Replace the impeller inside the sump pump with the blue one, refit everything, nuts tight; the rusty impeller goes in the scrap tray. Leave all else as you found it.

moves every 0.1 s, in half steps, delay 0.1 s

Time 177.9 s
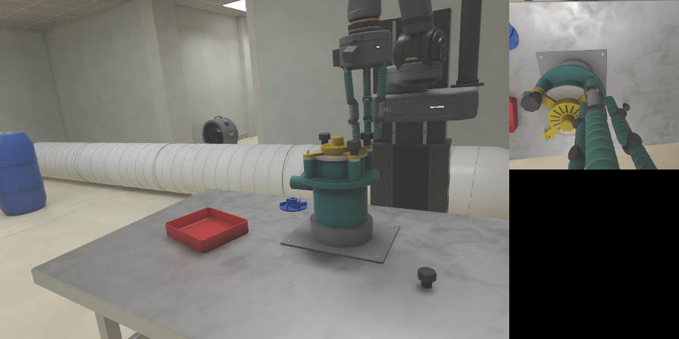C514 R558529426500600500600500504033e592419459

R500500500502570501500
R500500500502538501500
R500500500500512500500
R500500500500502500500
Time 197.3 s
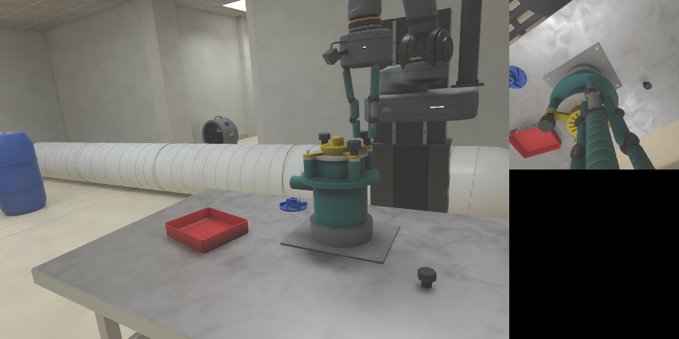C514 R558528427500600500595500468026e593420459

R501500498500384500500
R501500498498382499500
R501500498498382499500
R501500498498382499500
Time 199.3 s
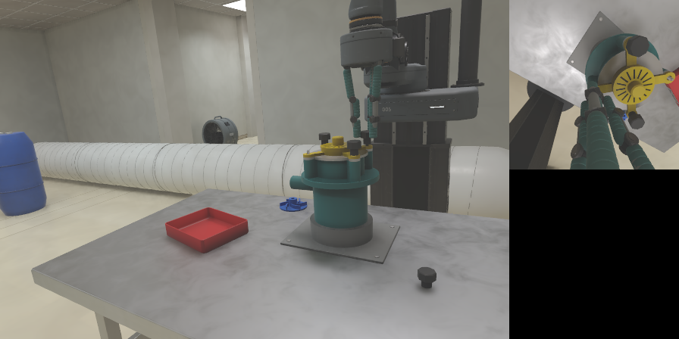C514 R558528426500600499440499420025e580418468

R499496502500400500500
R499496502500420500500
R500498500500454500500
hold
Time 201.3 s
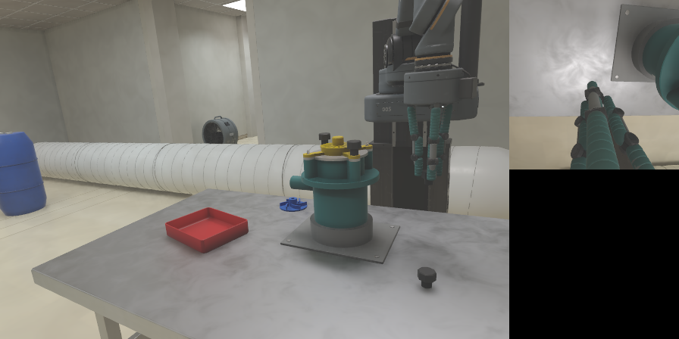C514 R586552412500600501401500485025e593427439

R513600493497590501500
R504580496499588502500
R500558500500582500500
R498536499499562502500
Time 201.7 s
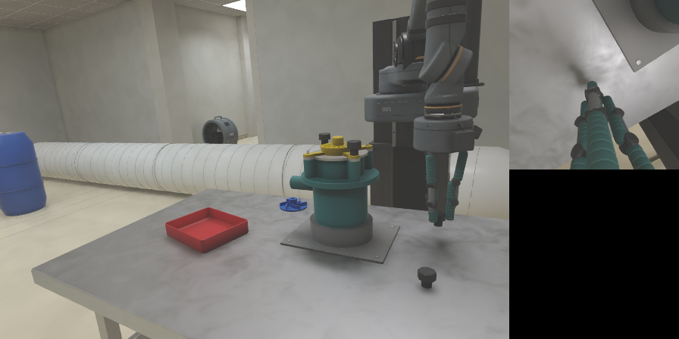C514 R590574411500600501413500550025e592442421

R499522502499538502500
R500510500500518500500
hold
hold
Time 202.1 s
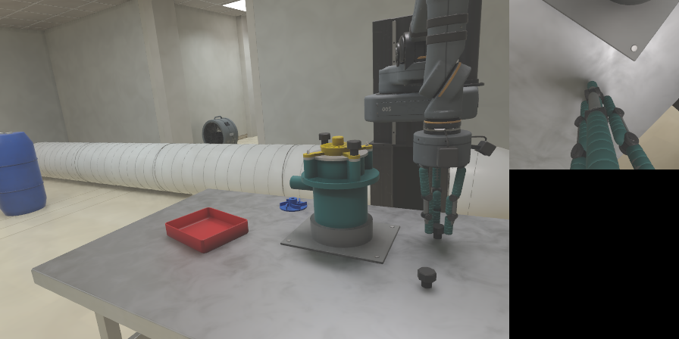C514 R590579411500600500434500575025e592447418

R500500500500500500500
hold
hold
hold
R498502499500498500517
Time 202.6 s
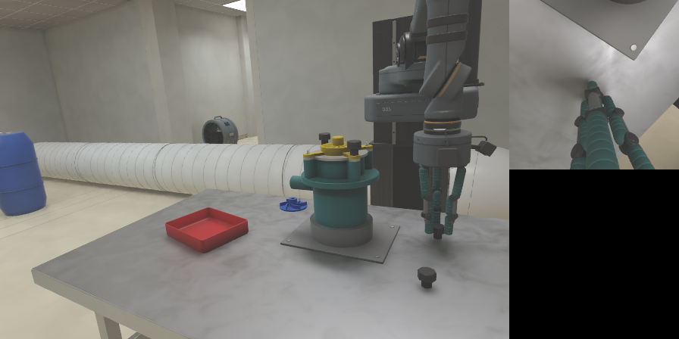C514 R590579411500600500435500576025e592447418

R498502499500496500500
R498502499498496499500
hold
R502500501
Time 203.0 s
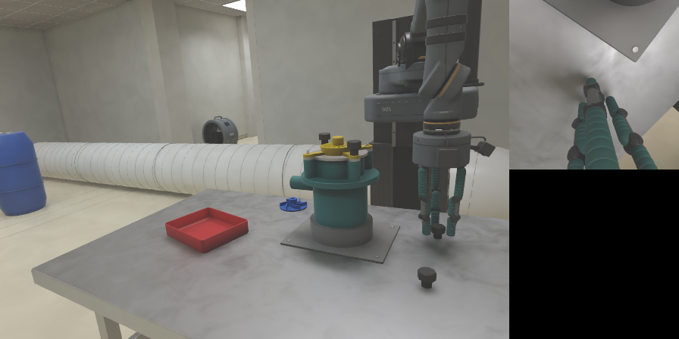C514 R589580411500600500433500574040e591447418

R502500501500502500500
R500494500500512500500
R500488500500526500500
R500480500500544500500e511482519
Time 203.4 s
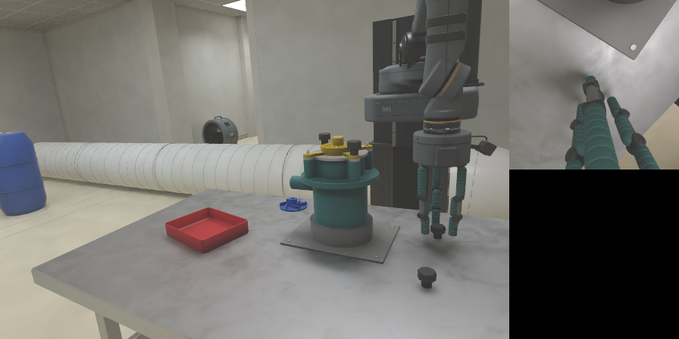C514 R590579411500600500438500578042e592447418

R500468500500560500500e515476528
R498436499500570500500e522448549
R491406500500576500500
R480390499502576501500
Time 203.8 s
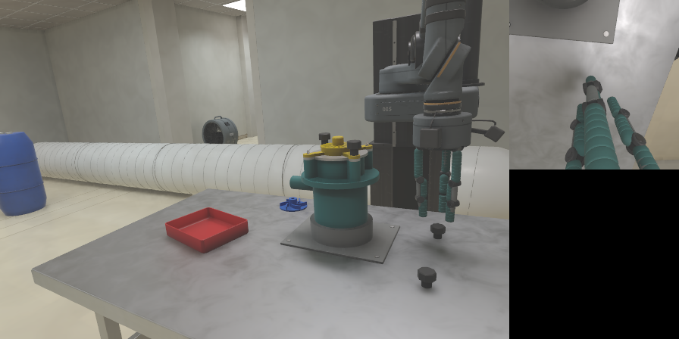C514 R589568410500600499480501598042e595440425

R470384498502576501500
R458386495502578501500
R445390493503578499500
R432396493501578498500
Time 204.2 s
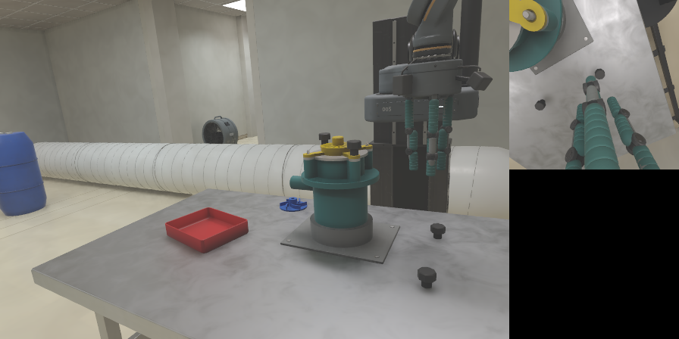C514 R582543410500600499538501593042e600425443

R423404493500578500500
R413414490502578501500
R405426489503578499500
R398452489503576499500
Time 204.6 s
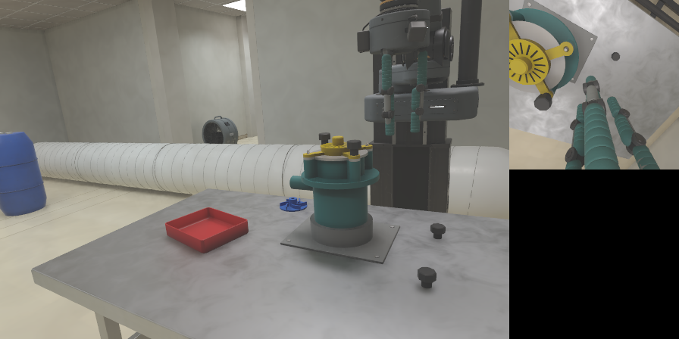C514 R565522408500600499583500555042e597421451

R400480490502578501500
R426520492499578502500
R455550496499576502500
R481550497501570503500
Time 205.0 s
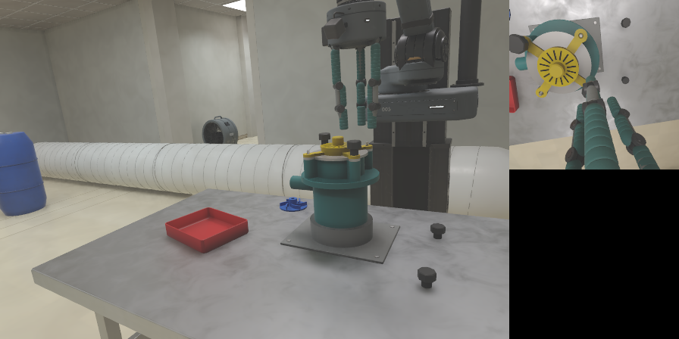C514 R547521406501600500600499499042e585426447

R495538497501562503500
R498524499499544502500
R500516500500526500500
R500508500500512500500
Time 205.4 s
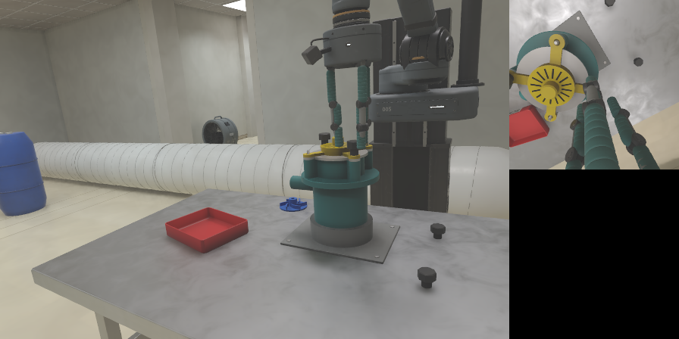C514 R545528406500600500592500460042e582429444

hold
hold
hold
R500500500500500500474
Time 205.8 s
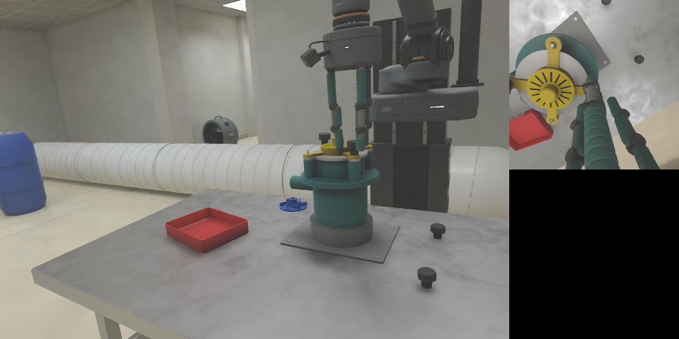C514 R545529406500600500590500457042e582430444

hold
hold
hold
hold
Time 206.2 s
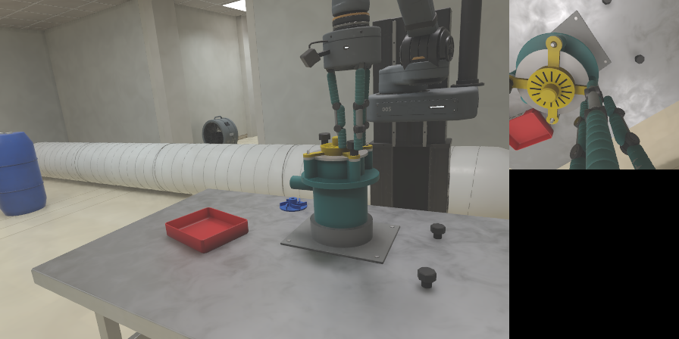C514 R545529406500600500590500457027e582430444

hold
hold
hold
R503500499500492500500
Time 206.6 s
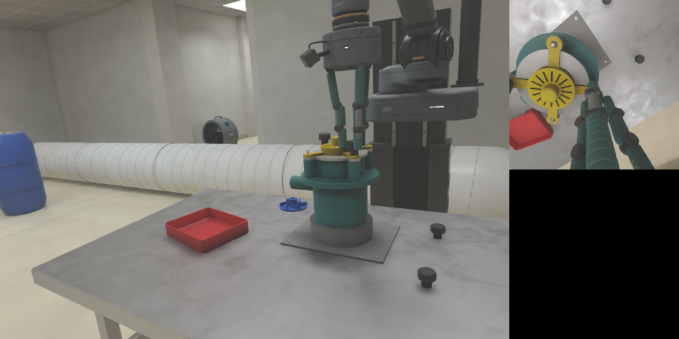C514 R545529406500600500590500457025e582430444

R503500499500450500500
R503500499500404500500
R501500498498384499500
R501500498498380499500
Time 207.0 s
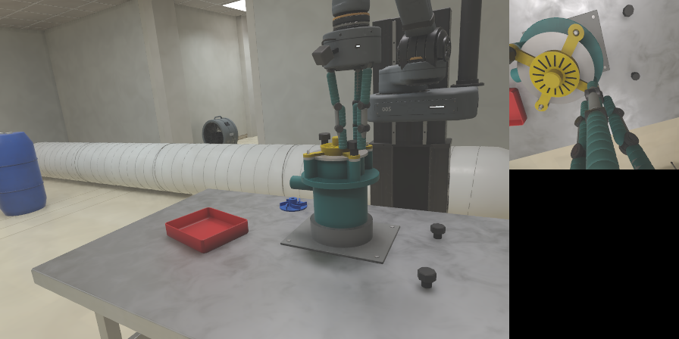C514 R545529406500600500600500503025e582429444

R501500498498380499500
R501500498499382497500
R501500498499382497500
R501500498499382497500
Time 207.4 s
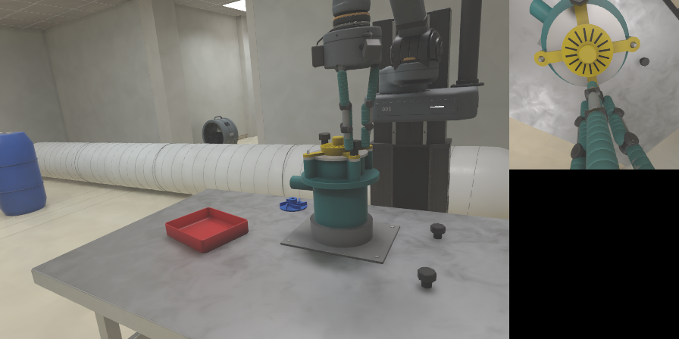C514 R545529406500600500560500580025e580428445

R501500498498382499500
R501500498498384499500
R501500498501382498500
R501500498501382498500
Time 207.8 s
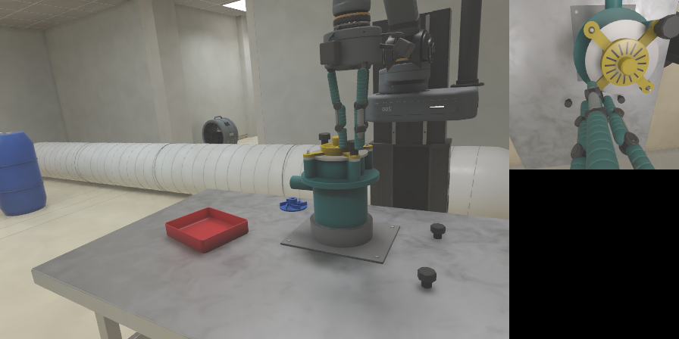C514 R545529406499600500475500597025e578426446

R499500497499380497500
R499500497499382497500
R499500497499382497500
R499500497499382497500
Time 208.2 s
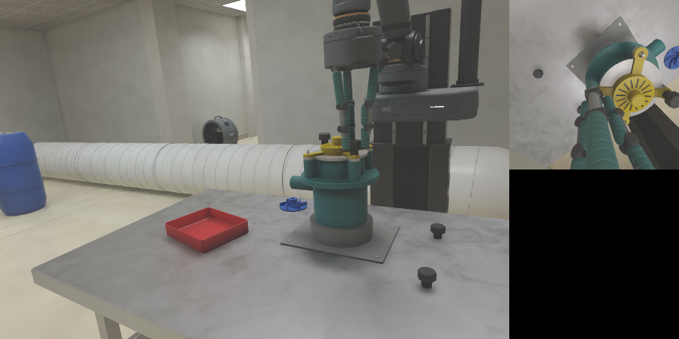C514 R545529406499600500409499540025e575426448

R499498497499382497500
R499498497498382499500
R499498497498380499500
R499498497499382497500
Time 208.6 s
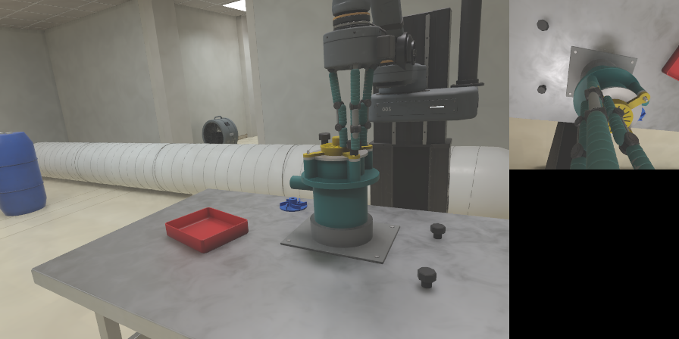C514 R545529406499600500417500444025e572426450

R499498497499382497500
R499498497498384499500
R501498498500392500500
R501498498500406500500
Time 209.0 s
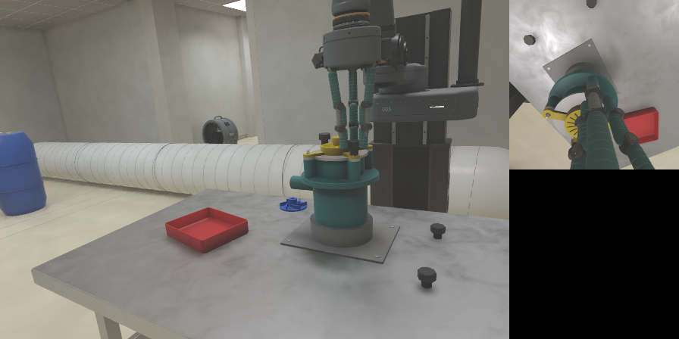C514 R545529406500600500479500402025e570426451

R501498498498444499500
R501498498501480498500
hold
hold
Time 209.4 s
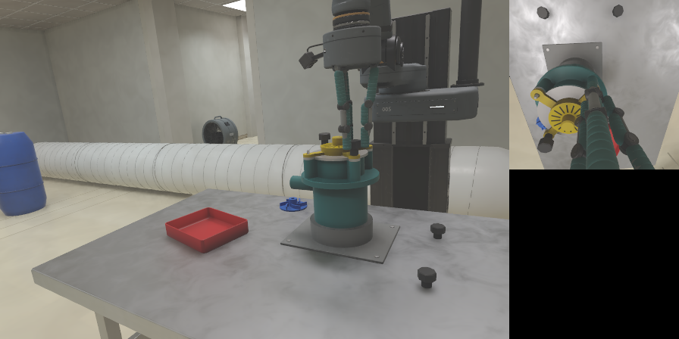C514 R545529406500600500514500401025e569426452

R501498498500508500510
R501498498500522500508
R501500498500560500500
R499502502500598500500
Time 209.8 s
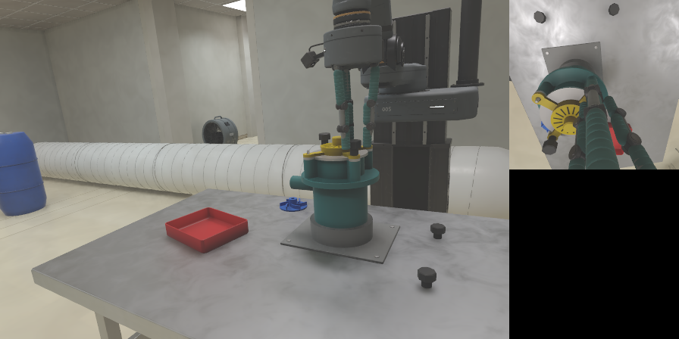C514 R545528406500600500501500400033e569426452

R499500502500614500500
R500500500500618500500
R502500501500620500500
R502500501500618500500
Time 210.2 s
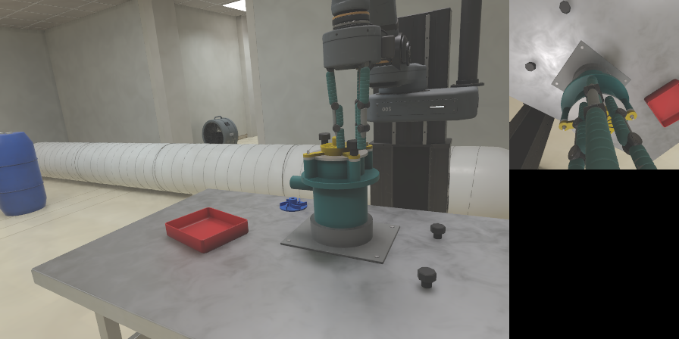C514 R545529406500600500425500434033e571426450

R500500500502618501500e517500488
R500500500502618501500
R501500498500618500500
R500500500500618500500
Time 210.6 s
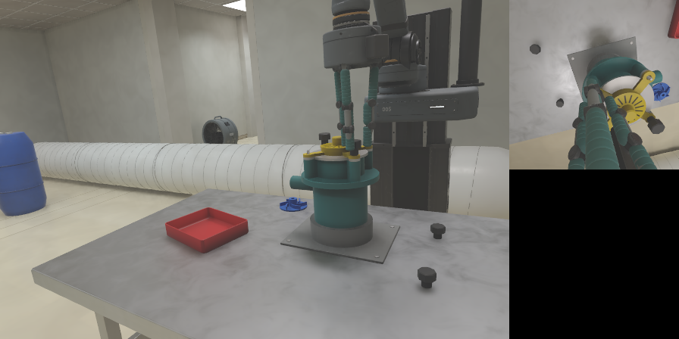C514 R545529406500600500402500518033e574426449

R499500502502618501500
R500500500502618501500
R501500498501618503500
R500500500499618502500
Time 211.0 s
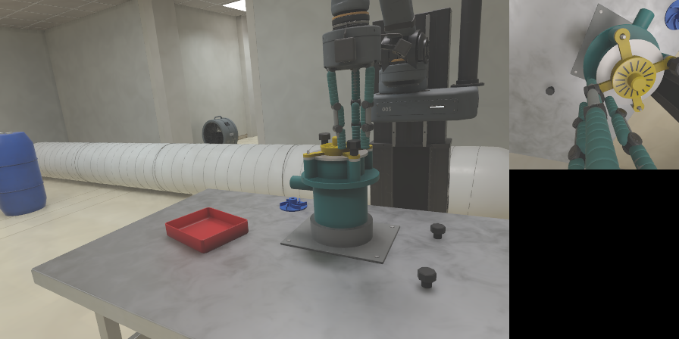C514 R545529406500600500452500588033e576426447

R499500502500618500500
R499500502500618500500
R500500500502618501500
R501500498502618501500
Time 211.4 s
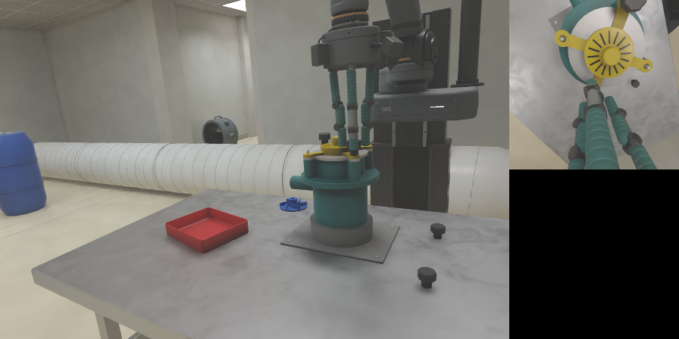C514 R545529406500600500539500592033e578427446

R501500498502618501500
R500500500502618501500
R500500500502618501500
R500500500501616503500
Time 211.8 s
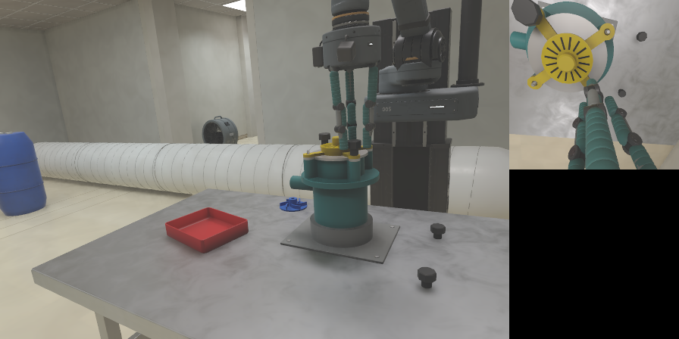C514 R545529406501600500596499527033e580428445

R500500500501610503500
R500500500500596500500
R500500500500558500500
R500500500500520500500
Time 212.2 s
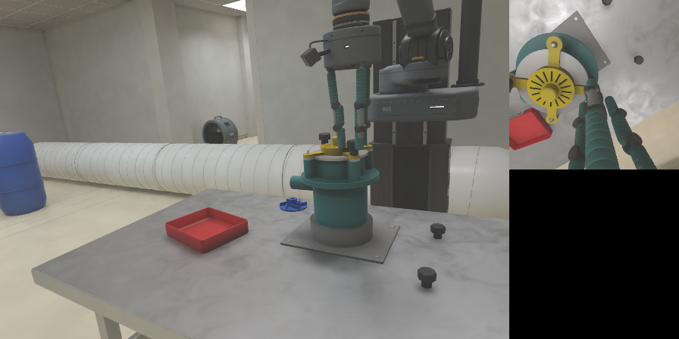C514 R545529406500600500588500453033e582429444

R500500500
hold
R500500500500498500483
R500500500500494500500
R500500500500480500500
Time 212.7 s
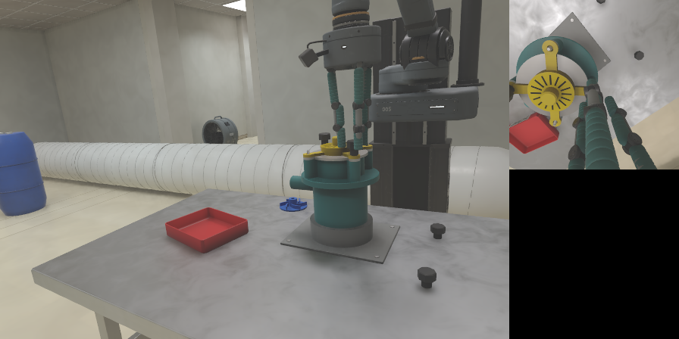C514 R545529406500600500587500450032e582429444

R500500500500440500500
R500500500500402500500
R500500500500386500500
R500500500500382500500
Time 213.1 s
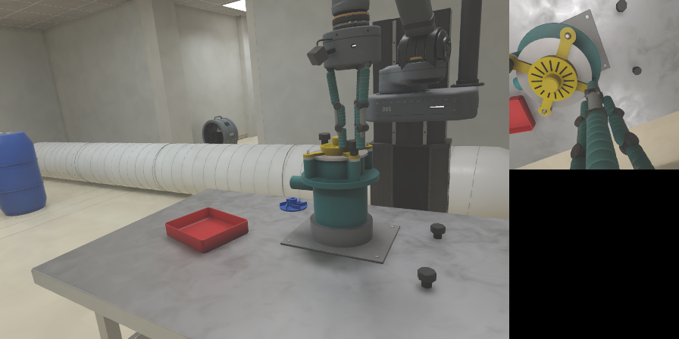C514 R545529406500600500600500490026e581429444

R500500500498382499500
R500500500498382499500
R500500500498380499500
R500500500498380499500
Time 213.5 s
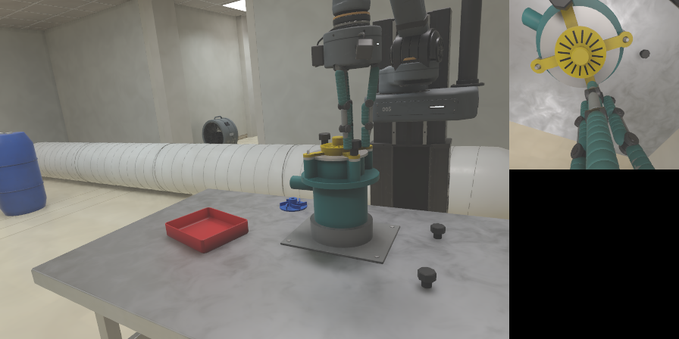C514 R545529406500600500570500571025e580427445

R501500498499382497500
R499500497501382498500
R499500497499382497500
R499500497499382497500
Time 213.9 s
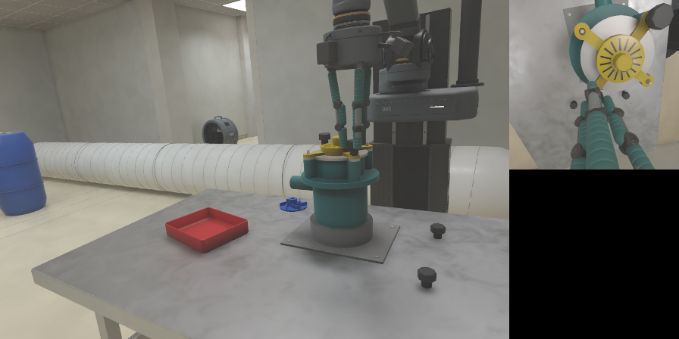C514 R545529406499600500488500599025e577426447

R499500497501380498500
R501500498501380498500
R501500498499382497500
R501500498499382497500
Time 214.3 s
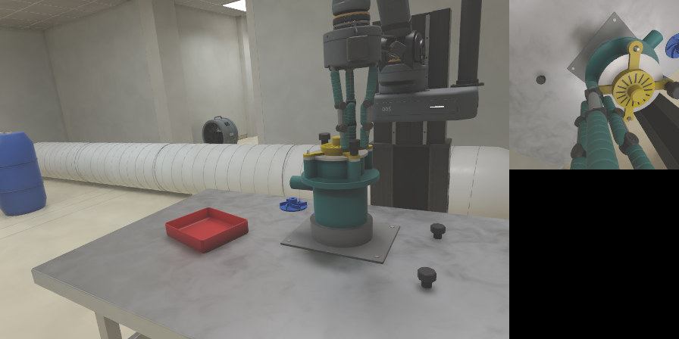C514 R545529406499600500414499552025e575426448

R501500498501382498500
R501500498501382498500
R501498498501380498500
R501498498501380498500
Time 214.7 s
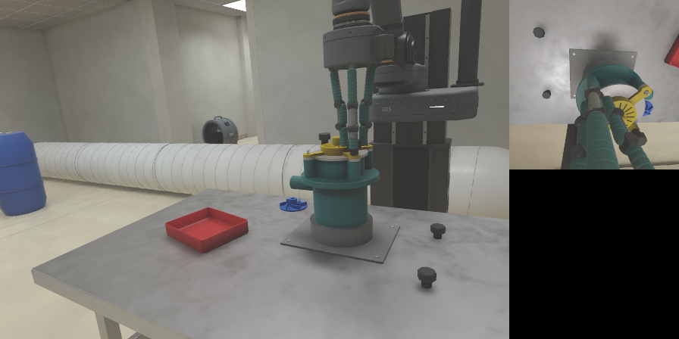C514 R545529406499600500406499466025e572426450

R501498498501382498500
R501498498501386498500
R501500498501398498500
R501500498499418497500
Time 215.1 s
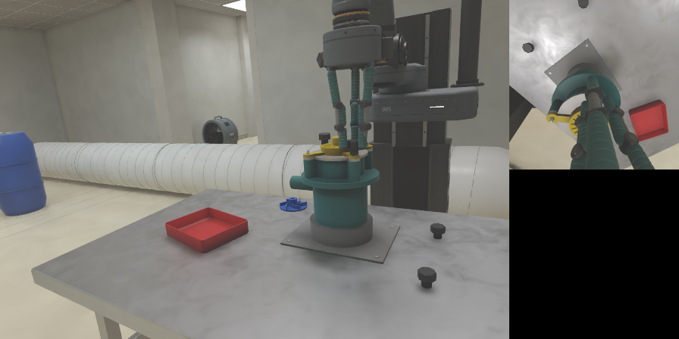C514 R545528406499600500468500405025e570426451

R500500500501454498500
R500500500500484500500
hold
hold
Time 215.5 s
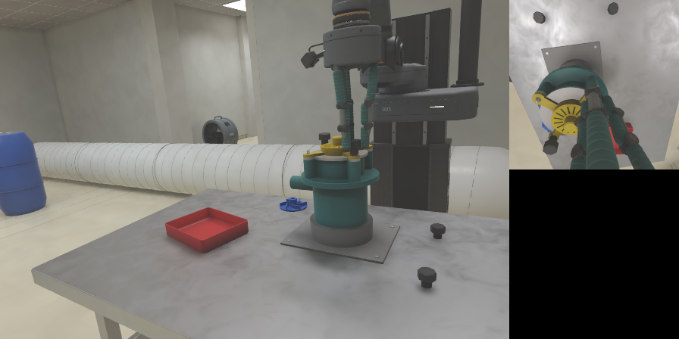C514 R545528406499600500506500400025e569426452

R500500500500508500510
R500500500500522500508
R500500500500560500500
R500500500500598500500e513498491
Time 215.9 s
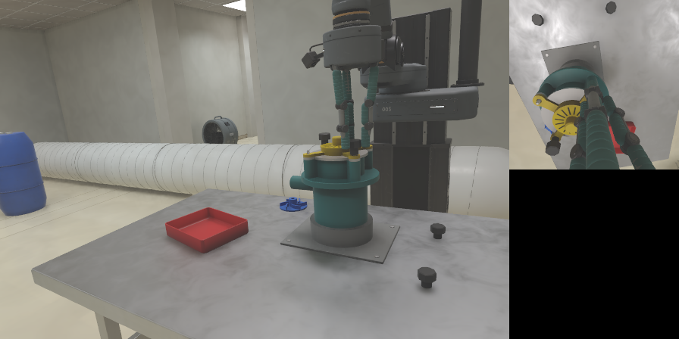C514 R545528406500600500499500400031e569426452

R500500500500616500500
R503500499500618500500
R500500500502618501500
R499500502502618501500
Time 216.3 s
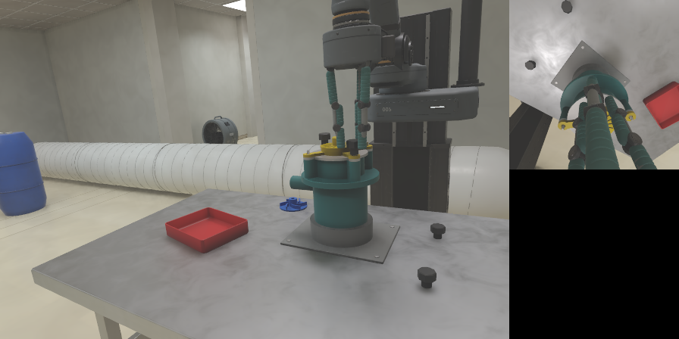C514 R545528406500600500427500432033e572426450

R500500500500618500500
R500500500500618500500
R500500500500618500500
R500500500502618501500
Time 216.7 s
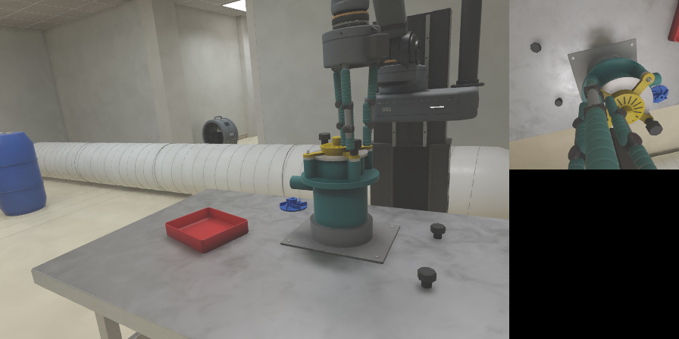C514 R545528406500600500401500515033e574426449

R500500500502618501500
R500500500501616503500
R500500500501618503500
R500500500500618500500
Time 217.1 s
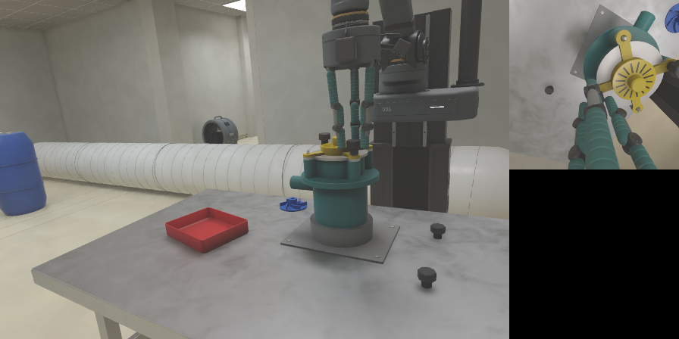C514 R545528406500600500450500586033e576426447

R500500500500618500500
R500500500502618501500
R502500501502618501500
R502500501501618503500
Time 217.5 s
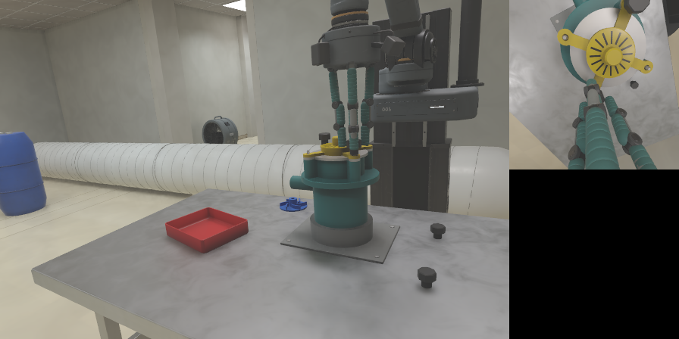C514 R545528406500600500536500593033e578427446

R500498500501618503500
R498500499500618500500
R498500499500618500500
R500500500502614501500
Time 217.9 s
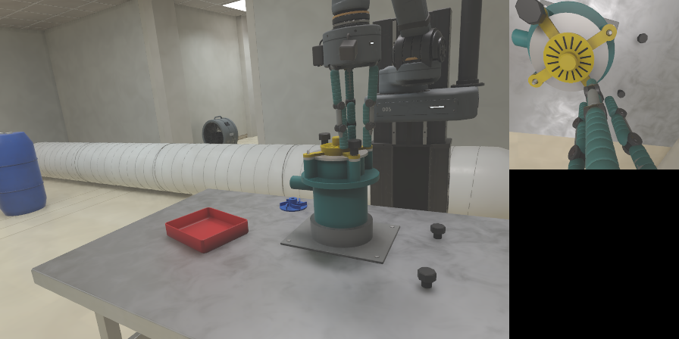C514 R545528406500600500596500530033e580428445

R502500501502600501500
R501500498502582501500
R500500500500546500500
R500500500500516500500
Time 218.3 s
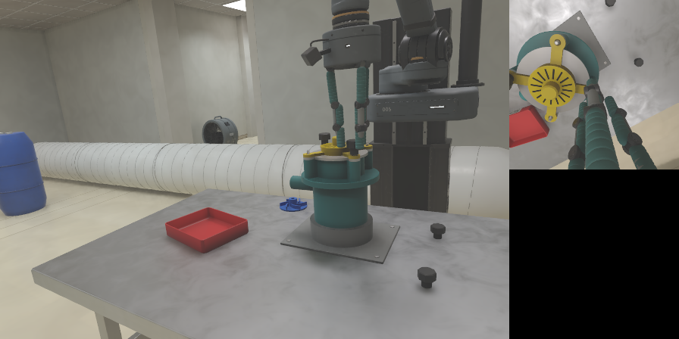C514 R545528406500600500590500456033e582429444

R500500500
hold
R500500500500498500483
R500500500500492500500
